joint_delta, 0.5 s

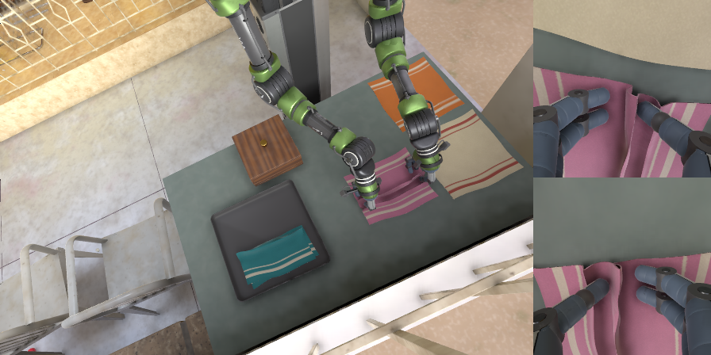R joints -21 7 80 -20 -51 -147, 547 -70 16, 0 0 -100, -100 6 0, 25, tips 0 -21 145, 12 21 146, -12 21 146. L joints -13 5 83 -15 -50 -156, 550 135 16, 0 0 -100, 100 8 0, 26, tips 0 23 145, 12 -21 145, -12 -20 146. Torso joints 720. Base. Camera 816 -320 1081, -43 -2 -90, 39 90 -20

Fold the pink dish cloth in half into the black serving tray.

R500500493498504501475t500514497i500487498m500487498 L500500492498507503474t500485497i500512499m500513498 B500500500
